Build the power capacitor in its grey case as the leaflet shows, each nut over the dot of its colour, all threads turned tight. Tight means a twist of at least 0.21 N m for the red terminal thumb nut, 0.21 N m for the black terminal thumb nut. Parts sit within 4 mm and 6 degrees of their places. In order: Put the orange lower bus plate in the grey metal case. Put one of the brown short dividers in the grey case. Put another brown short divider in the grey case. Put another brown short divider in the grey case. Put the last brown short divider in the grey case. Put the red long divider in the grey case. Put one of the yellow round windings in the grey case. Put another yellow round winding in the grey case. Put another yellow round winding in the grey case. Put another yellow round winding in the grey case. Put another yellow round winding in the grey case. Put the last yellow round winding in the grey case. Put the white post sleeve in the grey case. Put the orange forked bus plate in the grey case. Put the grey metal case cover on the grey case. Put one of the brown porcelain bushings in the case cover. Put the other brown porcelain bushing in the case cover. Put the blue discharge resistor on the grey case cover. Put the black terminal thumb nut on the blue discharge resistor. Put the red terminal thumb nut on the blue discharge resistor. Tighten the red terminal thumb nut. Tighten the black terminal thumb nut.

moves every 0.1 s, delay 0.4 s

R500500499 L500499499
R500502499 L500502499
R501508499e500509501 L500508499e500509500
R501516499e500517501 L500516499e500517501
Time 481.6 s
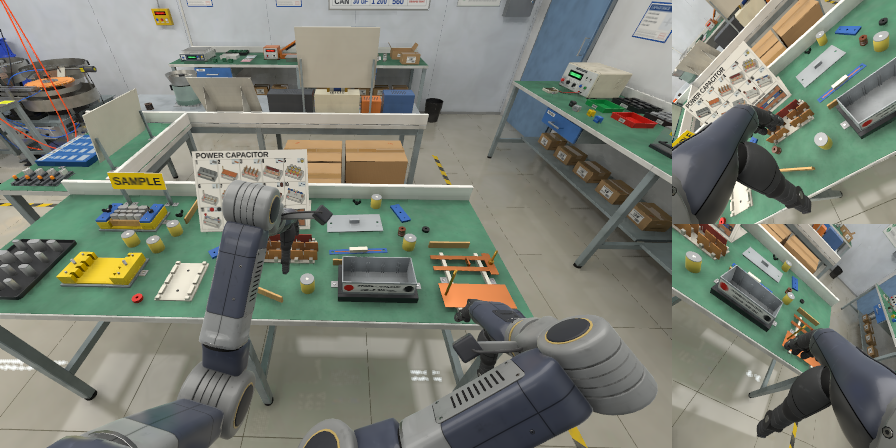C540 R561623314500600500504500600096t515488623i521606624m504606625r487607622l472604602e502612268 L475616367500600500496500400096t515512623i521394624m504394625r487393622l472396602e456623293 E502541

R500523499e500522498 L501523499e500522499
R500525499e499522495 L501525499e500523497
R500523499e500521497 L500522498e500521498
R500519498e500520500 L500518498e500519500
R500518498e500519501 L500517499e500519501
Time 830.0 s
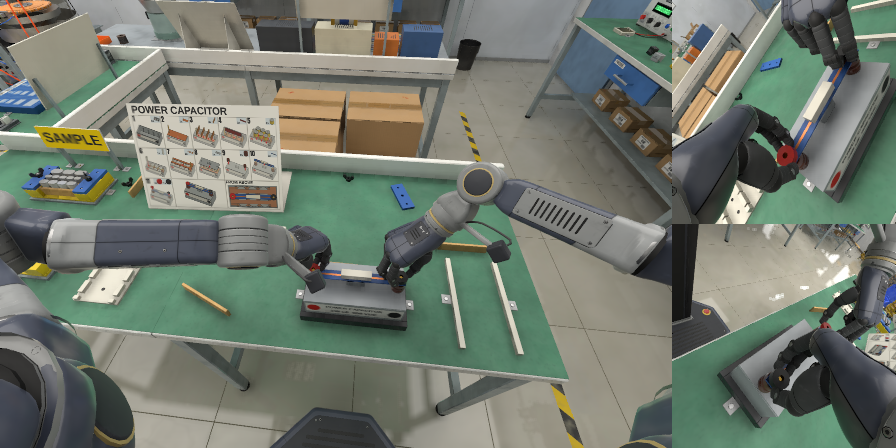C549 R535631327501600500401501484020t514529624i525564625m506564625r490540562l479540555e616569284 L490631331499600500430499429020t516471624i524437625m505436625r490460561l479460556e394564303 E506550

R501499499500527500500 L499499499500527499500t501475491i498513496r500499498l500499498e495524497
R501499499501528500500 L499499499500528499500r500499498l500499498
R500499499500528500500t504526490r500501498l500501499 L499499499500529499500t501474490
R500499499500528500500e498489502 L500499499500529500500t500479493i497511496m501511495
R500500498500528500500 L500499499500529500500t500482495i498510497m501510496r499499499
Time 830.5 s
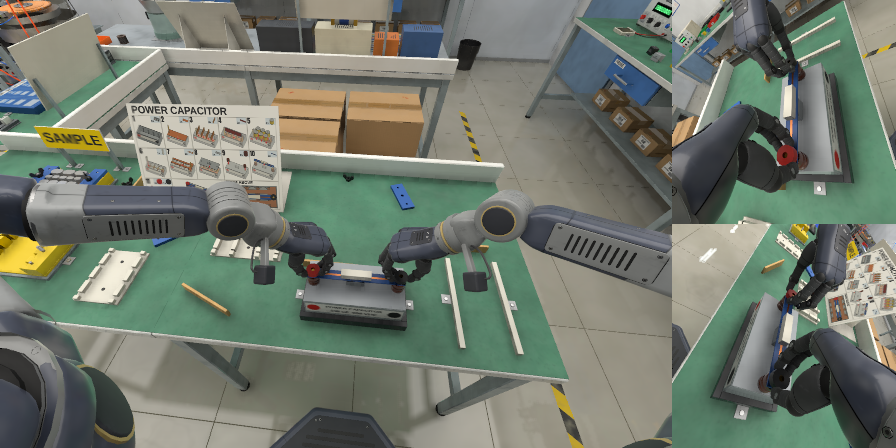C549 R535631328501600499406501535020t514529624i524564625m506564624r490541558l479540553e620562277 L489631331499600500404499472020t516471624i524437625m505435625r490459558l478459553e394553303 E506550

R500499498500530500500r499501499l500501499 L499499499500530500500i498510497
R500499499500533500500 L499499499500533500500t499481494r499498499e520507518
R500499500501535500500 L499499499501535500500
R500499500501536500500 L499499499501535500500
R499499499500536500500e479524527 L499499500500535501500e529500521
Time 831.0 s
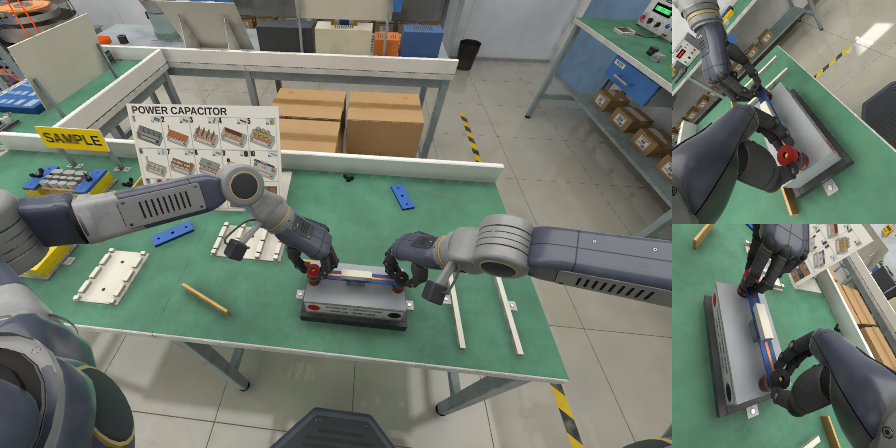C549 R535631327501600498441502581020t513529624i524564625m506564625r490542556l478541551e620557277 L489631331501600500405501532021t516472624i524437626m506435625r490458556l478458551e398570306 E506550

R499499499500535499500 L500499500500535501500
R499499499500535499500 L500499500500535500500e532495519
R499499499500534499500 L500499500500533500500t502480493i498511496
R499499499500523499500e477510520 L500499500501522500500t502477493i497512496m499512495
R499499499499509499500 L500499500501509500500t502475491i497514495m499514494
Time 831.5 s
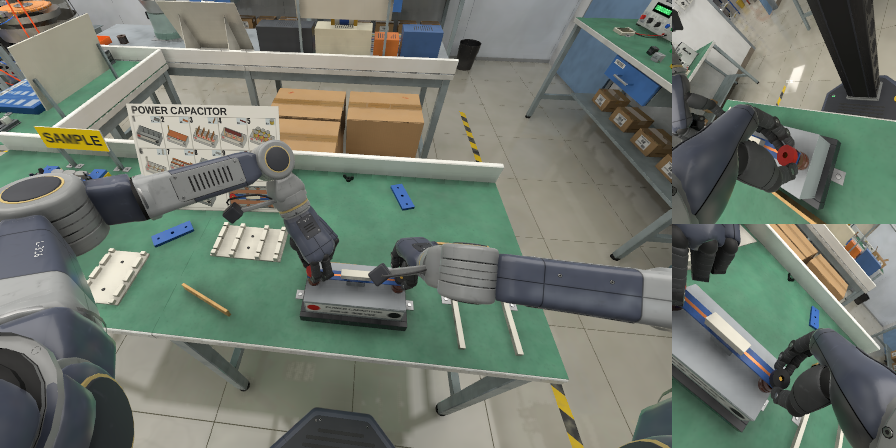C549 R535631327499600499504501600020t513529624i524564625m506564625r489542556l478542551e612572288 L489631331500600500445500584021t514471624i524437626m506435625r489457556l478458551e413571317 E506550

L500499499t502474491
R500499498500500500500 Lt501480493i498512496m500512495
Rt506526491r500501500 Lt501482495i498510497m500510496
R500499499
Lt500481494
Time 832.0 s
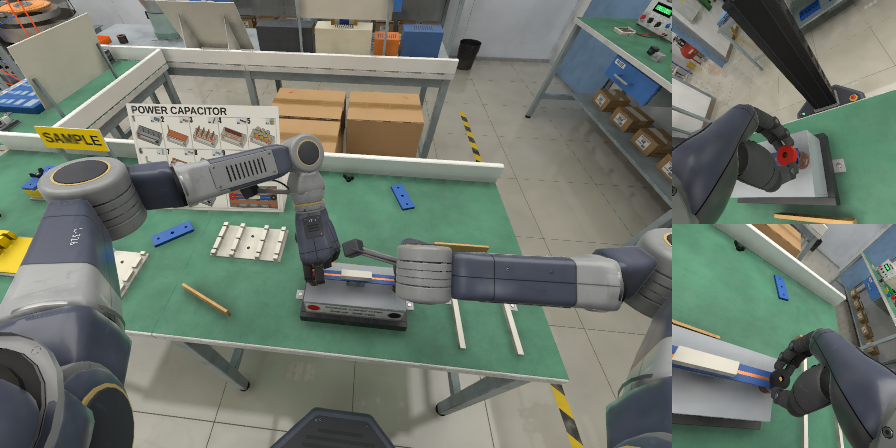C549 R535631327500600499538501593020t513529624i524564625m506564625r489542556l478542551e603577296 L489631332501600500476500597020t515471624i524437625m506435625r489457556l478458551e421570321 E506550

hold
L500498499
R500498499
hold
hold
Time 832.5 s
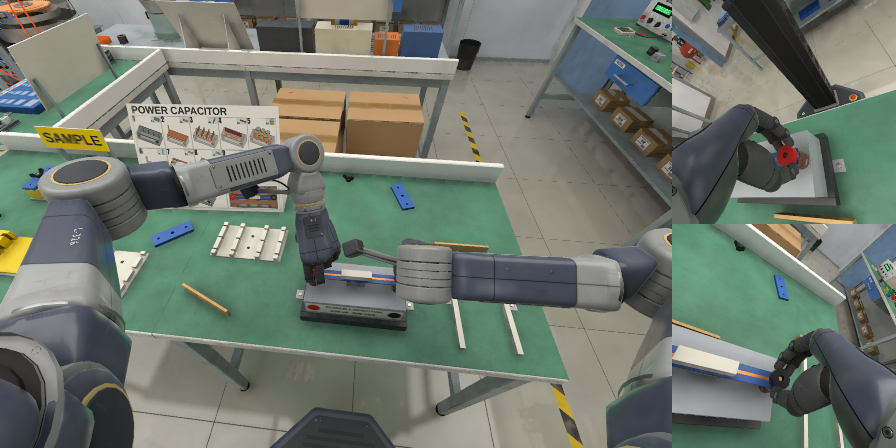C549 R535631327499600499537501593020t515529624i524564625m506564624r490543556l478542551e603577296 L489631332500600500476500597021t515472624i524436626m506435625r489457556l478458551e421570321 E506550

R500499499500498500500t503522493i498487496m500491497 L501499499500498500500t500484495i499509497m500509496
R499499499500495500500t501510498i499494499m500496499 L501498499500495500500t500493499i499504499m500504499
R499497499500489500500t500499500i500501500m500501500 L501497499500489500500t500501500i500499500m500499500e493499497
R500497499500481500500t500498500i500502500m500502500 L501497499500480500500t500502500i500498500m500498500
R500497499500466500500t500497500i500503500m500503500e529480473 L500496499500466500500t500502500i500497500m500497500e471501485
R500496499500453500500t500497500i500504500m500504500 L499497498500454500500t500503500i500496500m500496500e461500477
R500497498500452500500t499497500m500505500r500498504l500499503 L499498498500452500500t500503500i499495500r500502504l501502502
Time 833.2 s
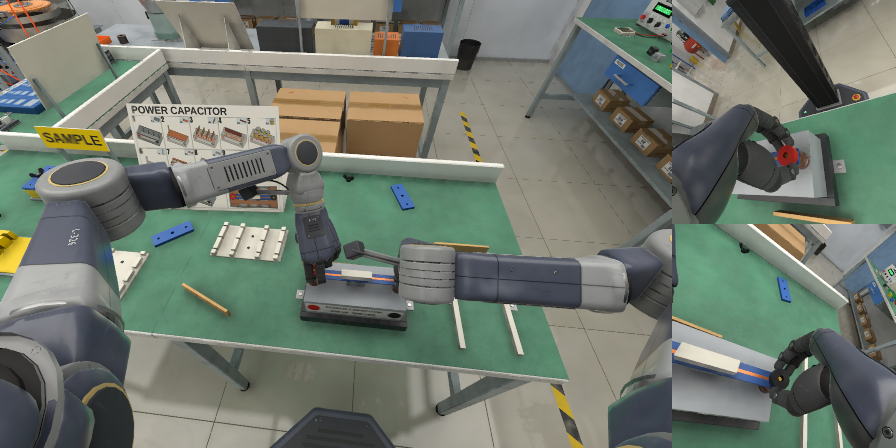C549 R535631327500600499529501596022t515528625i524565626m506564625r490543556l478542551e606576294 L489631331500600500468500595023t515473625i524436626m506434626r489457556l478458551e419570321 E506550

R500499498500455501500t500498500m500503500r500499503e519466472 L500499499500455500500i500496500r500501503l501502503e466497474
R500500499500460501500r500498507l501498506e509456485 L500499499500460500500i500499500r500502507l501502506
R500499500500467501500l500499503 L499499499500468499500r500500504
R500499500500473501500r500500504l500500503 L499500500501473499500r500500504l500501503
R500499501500475501500r500500502l500500502 L500500499500474500500r500500502l500500502e490479492
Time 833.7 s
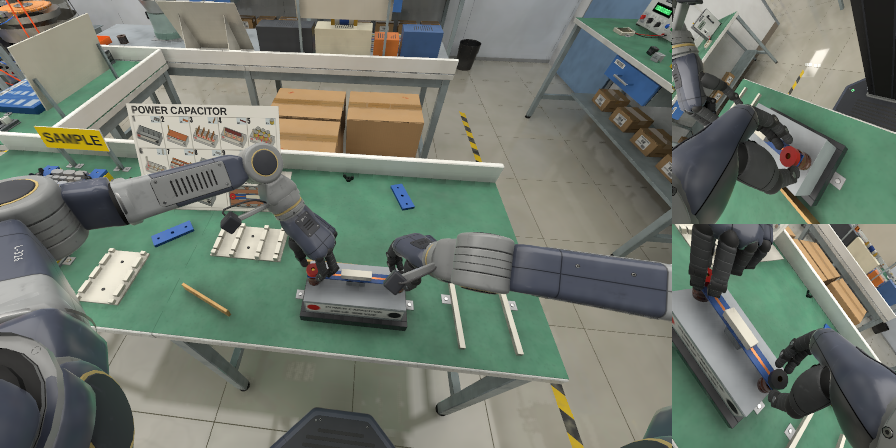C549 R535630327501600498453502588032t515523625i524570626m506570625r490542559l478541553e620561279 L489630332500600500410500544032t515477625i523429626m506430626r490458558l478460553e401569309 E506550

R500499501500474501500r500500502e505521497 L500499499500474500500r500500502l500500502e496467496
R500499499500474501500e508543495 L500499499500474500500
R501499498500474501500r500500502l501500501e503543498 L500500499500474500500r500500502
R501500498501474500500r500499501 L500500498500474500500r500501501e505476501
R499499499501473500500 L500499498500474500500e502496501
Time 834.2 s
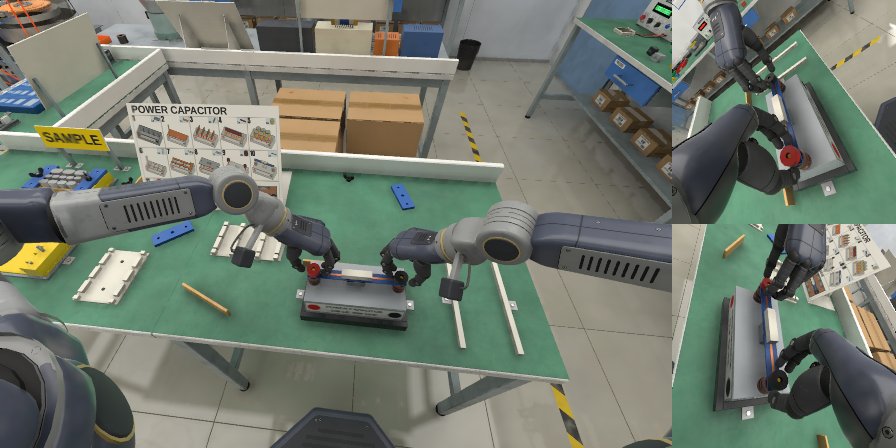C549 R535630327501600499414502551032t515523625i524570626m506570625r490541564l478540558e620553277 L489630332500600500400500490032t515477625i524430626m506430626r490459564l478461558e394558303 E506550

R499499500500472500500l500499501 L500499498500473500500r500501501
R499500499500471500500 L500500499500471500500
R499500499500471500500 L500499500501470500500
R500501499500466499500e480506526 L500500500501465500500
R500502499500456499500e472501534 L501501500500455500500
